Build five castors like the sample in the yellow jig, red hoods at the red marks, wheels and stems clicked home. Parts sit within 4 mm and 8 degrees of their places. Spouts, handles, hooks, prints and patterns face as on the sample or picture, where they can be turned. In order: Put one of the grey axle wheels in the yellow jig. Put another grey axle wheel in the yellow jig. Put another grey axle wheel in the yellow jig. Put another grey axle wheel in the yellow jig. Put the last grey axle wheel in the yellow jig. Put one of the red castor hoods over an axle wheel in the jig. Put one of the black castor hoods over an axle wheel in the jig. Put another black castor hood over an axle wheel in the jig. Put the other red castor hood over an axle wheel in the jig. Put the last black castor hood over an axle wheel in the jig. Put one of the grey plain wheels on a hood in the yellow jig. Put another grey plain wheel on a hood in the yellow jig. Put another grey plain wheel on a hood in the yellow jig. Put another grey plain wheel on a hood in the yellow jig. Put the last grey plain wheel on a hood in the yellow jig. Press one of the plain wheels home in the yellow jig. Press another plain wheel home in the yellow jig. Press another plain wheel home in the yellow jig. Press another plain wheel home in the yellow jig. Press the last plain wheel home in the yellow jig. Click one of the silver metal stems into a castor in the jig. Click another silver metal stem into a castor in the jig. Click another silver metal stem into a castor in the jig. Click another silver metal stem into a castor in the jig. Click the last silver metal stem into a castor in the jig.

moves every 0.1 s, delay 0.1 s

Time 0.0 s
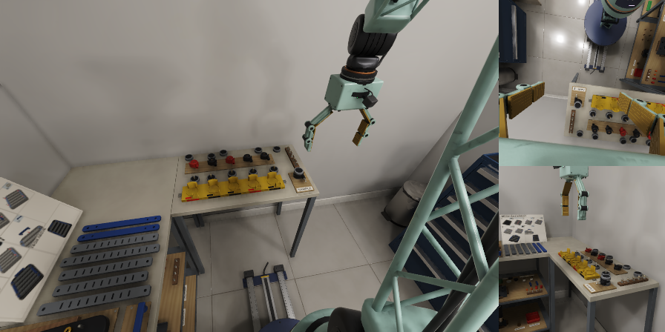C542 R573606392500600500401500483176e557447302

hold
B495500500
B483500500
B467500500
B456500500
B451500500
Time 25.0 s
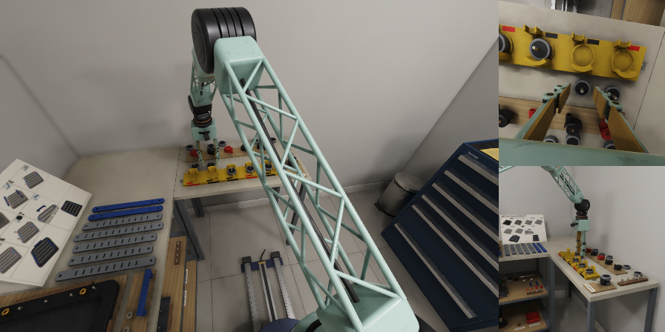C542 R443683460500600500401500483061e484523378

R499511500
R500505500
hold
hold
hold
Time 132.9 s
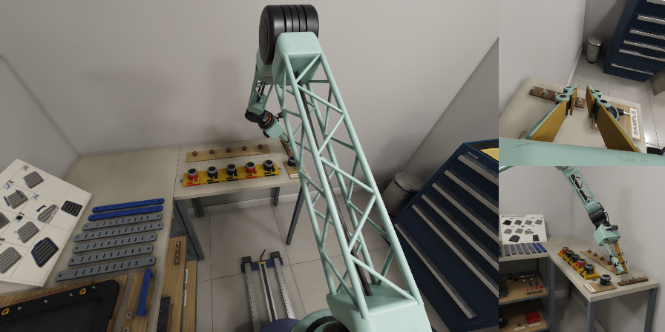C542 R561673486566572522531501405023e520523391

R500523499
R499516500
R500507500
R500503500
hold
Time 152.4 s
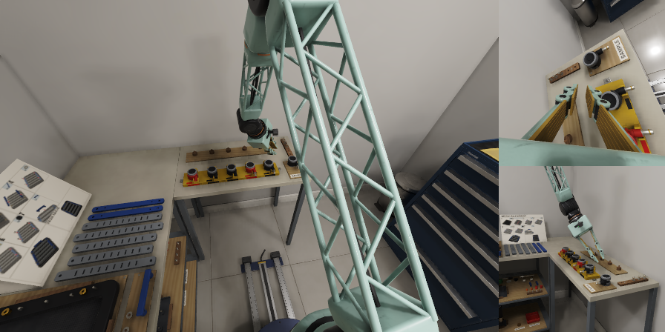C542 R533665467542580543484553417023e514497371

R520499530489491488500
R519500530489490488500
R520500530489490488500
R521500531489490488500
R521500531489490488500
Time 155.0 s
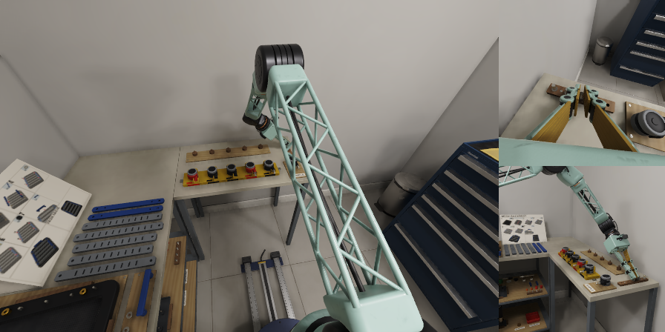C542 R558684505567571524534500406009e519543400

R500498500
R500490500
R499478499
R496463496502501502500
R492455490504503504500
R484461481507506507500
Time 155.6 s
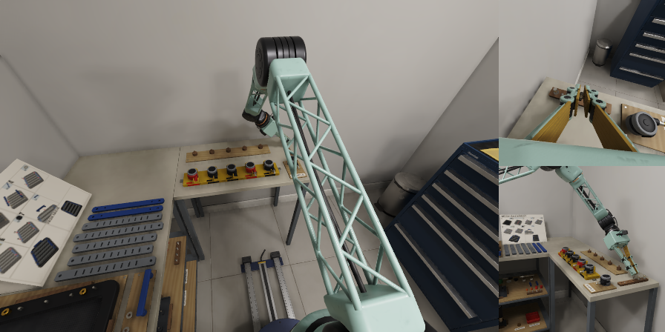C542 R557673504566571526533503406009e519531395

R477475472509509510500
R473489467511510511500
R472496465511510512500
R471501464511510513500
R471501465511510513500
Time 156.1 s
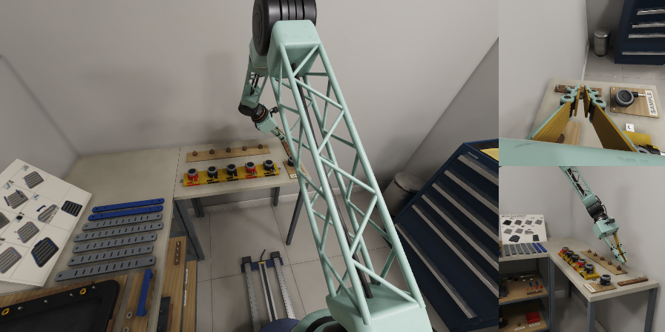C542 R546664490558575531519525405009e516514385

R471501465511510513500
R472501464511510513500
R471501464511510513500
R472501465510510513500
R473501466510510512500
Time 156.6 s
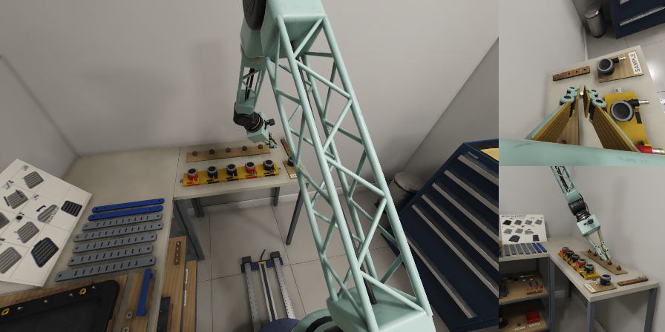C542 R531664472546578541496548413009e511500373

R474501468510510511500
R474501469510509511500
R475501469510508511500
R475501469510508511500
R475501470510508511500
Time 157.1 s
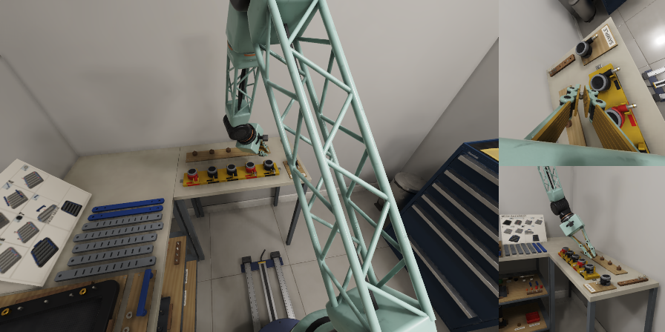C542 R517664455538577551472562427009e504492364

R475501470510509510500
R474500468510509511500
R473500467511509511500
R472501466512509511500
R471501466512509512500
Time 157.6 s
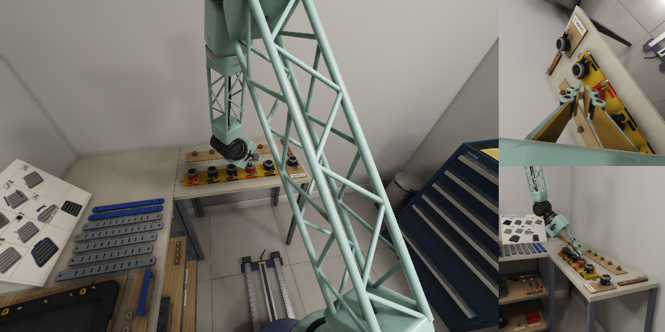C542 R504664439531573561449567446009e493489356

R472500465512510512500
R472501466512510512500
R471505467512510511500
R473514470512509510500
R480529479511508509500
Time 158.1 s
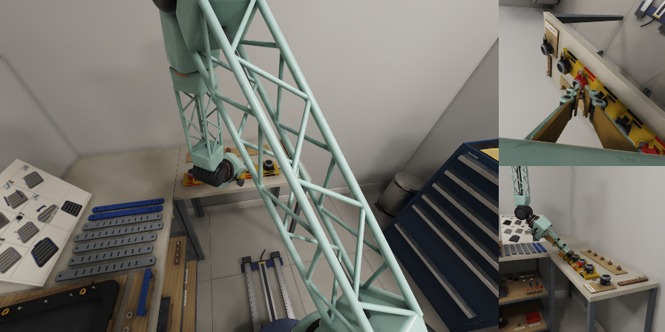C542 R489664421528564571428563471009e475493348

R486541491509506507500
R493543504505504504500
R496535511
R498520515
R498508513499499502500
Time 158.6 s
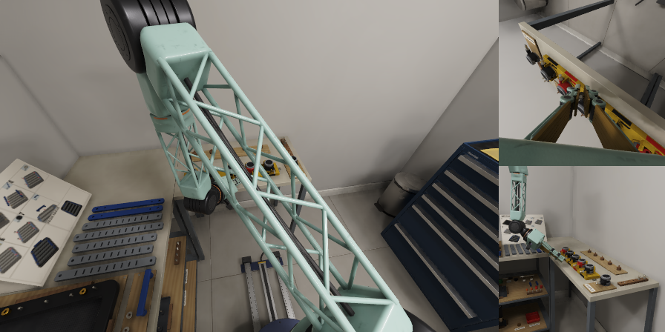C542 R482683418529557577420559487009e456517355

R499501507
hold
hold
R500500502
R499500505
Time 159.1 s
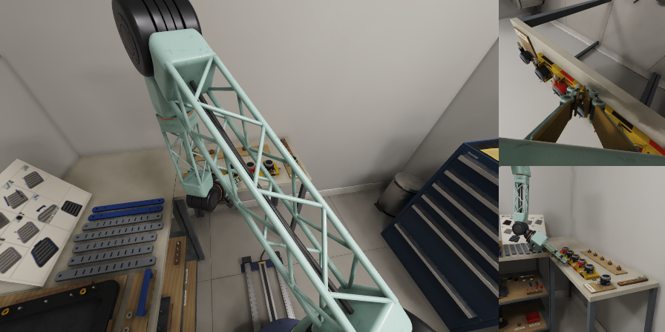C542 R482684421528558577419557486009e458517357

R499500507
R498500508
R498500509
R499500509
R500500506
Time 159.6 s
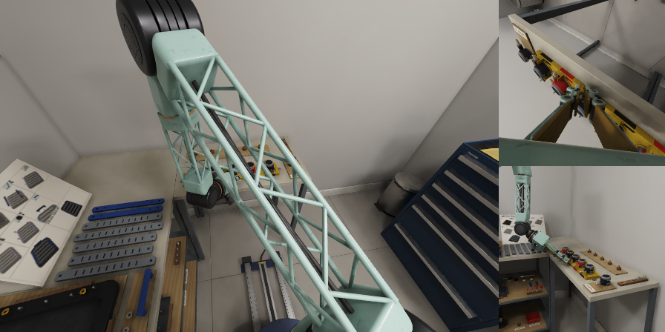C542 R481684425528558576419557486009e459517358

hold
R499500502
hold
R500500500
hold
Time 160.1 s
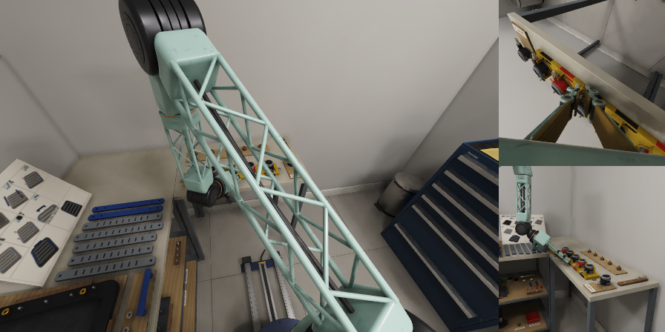C542 R481684426528558576419557486009e460517358

hold
hold
R500500500500500500514
hold
hold
hold
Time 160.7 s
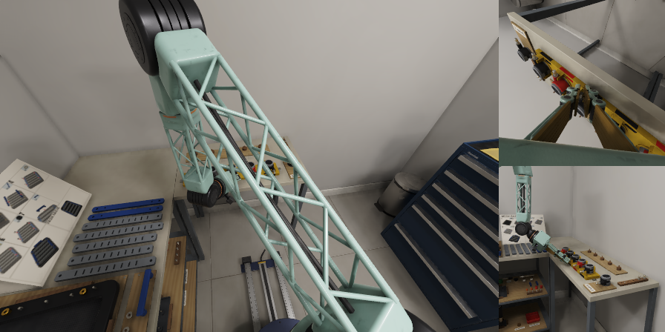C542 R481684426528558577419557486015e460517358

hold
hold
R497495494
R494487488
R493473485499499499500
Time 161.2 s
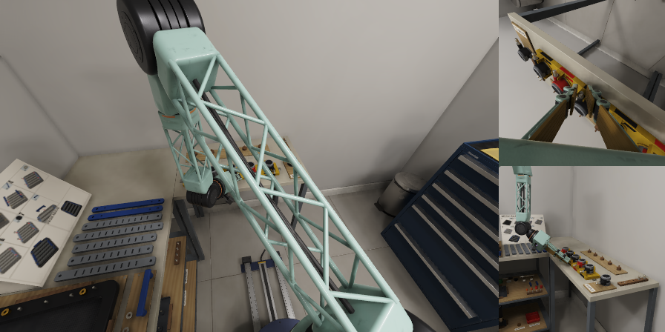C542 R480682423528558577419557486023e459514356

R496464488497498497500
R505461501494496494500
R514466515491494491500
R523479528488493490500
R527490533487492489500
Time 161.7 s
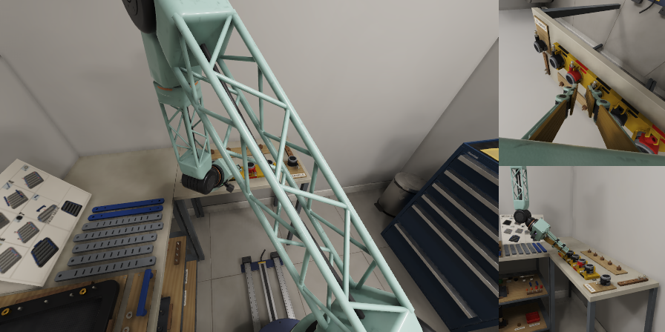C542 R484665426528564572428563472023e473495349

R529498536487491489500
R529499536487490489500
R529500535488490489500
R529500535488490488500
R528500533488491489500
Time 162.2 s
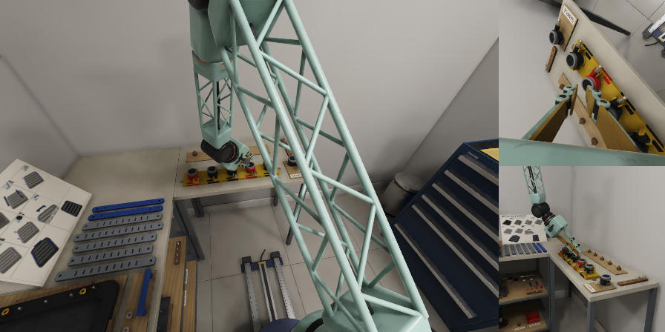C542 R497665443531573561446567448023e488492356

R527499532489491489500
R526499532489491490500
R525500531489491490500
R525500531490492490500
R525500530490492489500
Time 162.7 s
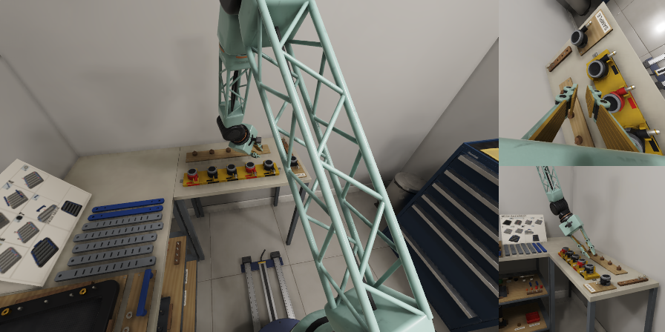C542 R513665461537579549470560426023e502495366

R525500531490491489500
R527500532489491489500
R528500533489491488500
R528499534489490488500
R528500535489490488500
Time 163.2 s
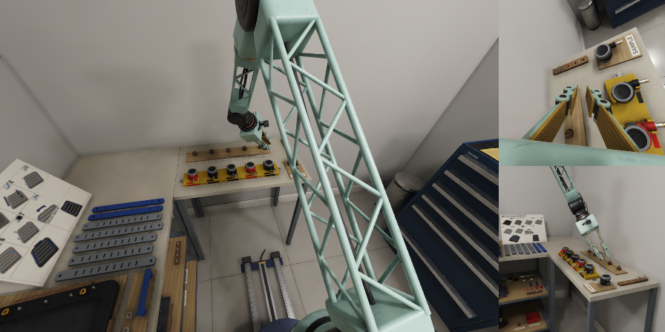C542 R525665476545580539491547412023e508502374

R530499536489490488500
R529500536489490487500
R530500535489490487500
R529500535489489487500
R530500536489489487500
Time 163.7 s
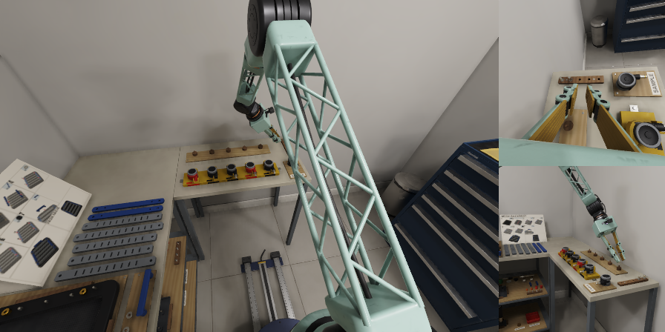C542 R540665494555579528514525404023e514516385

R529500536490490487500
R529504536491490488500
R528510533492491489500
R521523525496494492500
R511534515499496494500
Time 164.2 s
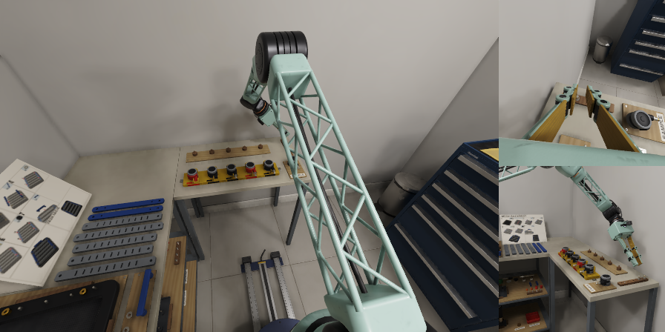C542 R556669512565573522532500405023e519540399

R504536506
R501531502
R500522500
R499514500
R499507500
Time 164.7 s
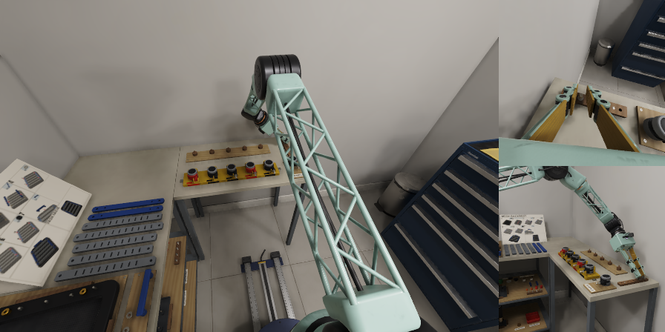C542 R557683514567571523533500406023e518550403

hold
R500500500
hold
R500500500500500500477
hold
hold
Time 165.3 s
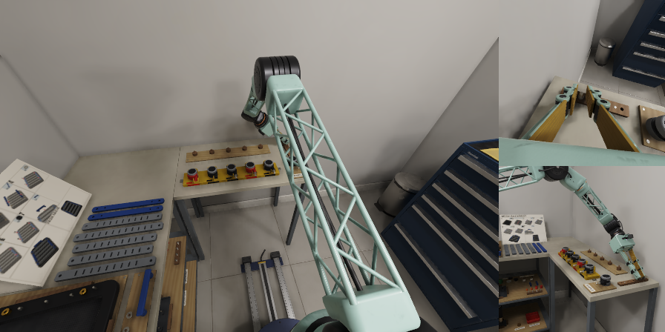C542 R557684514567571524534500406023e518551403

hold
hold
hold
R500498500
R500490500
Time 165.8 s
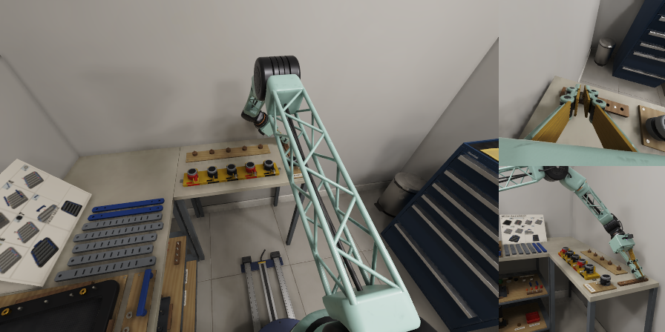C542 R557684514567571524534500406009e518551403

R499479499
R497464497501501502500
R493456492502502503500
R483461481505505506500
R473474471507507508500
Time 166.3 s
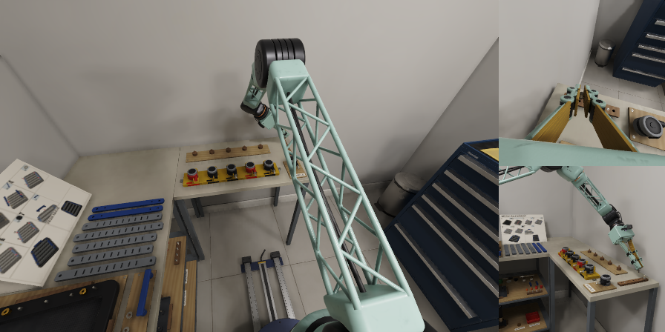C542 R553667511564572526531506405009e518534396

R466488465510509509500
R464496462510510511500
R464501461510510512500
R464501461510510513500
R464501462511510513500
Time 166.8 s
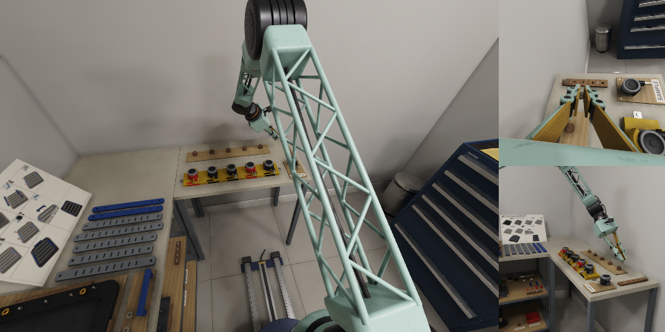C542 R537664493556576533516529406009e512518386

R464501462511510513500
R464501461510510513500
R464501461510510513500
R464501461510510512500
R464501462511510512500
